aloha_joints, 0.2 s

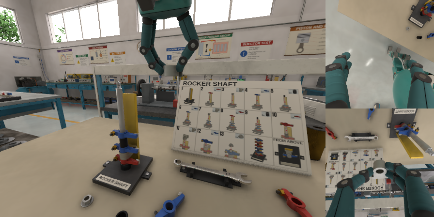R joints 109 32 -68 95 77 -100 7, 489 16 305, 44 -9 -89, 22 97 1, 23, tips 0 -21 145, 12 19 146, -12 20 147. L joints 90 115 -54 126 -58 102 -42, 271 381 344, 0 1 -100, 16 -99 -1, 126, tips 0 75 145, 12 -74 147, -12 -74 147. Torso joints 480. Base. Head 5 15. Camera 201 8 284, 96 8 -26, 9 -100 0
[1.579, 2.000, -0.948, 2.199, -1.019, 1.774, -0.732, 1.00, 0.000, 0.075, 0.145, 0.012, -0.074, 0.147, -0.012, -0.074, 0.147, 1.900, 0.561, -1.188, 1.657, 1.350, -1.742, 0.118, 0.19, 0.000, -0.021, 0.145, 0.012, 0.019, 0.146, -0.012, 0.020, 0.147, 0.480, 0.000, 0.000, 0.000, 0.086, 0.260]

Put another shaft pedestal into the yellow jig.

[1.580, 2.002, -0.948, 2.199, -1.018, 1.773, -0.733, 1.00, 0.000, 0.075, 0.145, 0.012, -0.074, 0.147, -0.012, -0.074, 0.147, 1.974, 0.380, -1.199, 1.427, 1.335, -1.725, 0.067, 0.07, 0.000, 0.000, 0.136, 0.012, 0.004, 0.141, -0.012, 0.002, 0.140, 0.480, 0.000, 0.000, 0.000, 0.085, 0.260]
